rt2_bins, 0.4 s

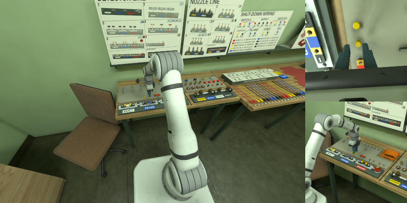R 663 67 33, 0 0 -100, 100 5 0, 24. Camera 4 138 627, 69 -11 -72, -15 -99 0

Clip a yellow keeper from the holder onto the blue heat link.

0 129 128 127 128 128 130 200
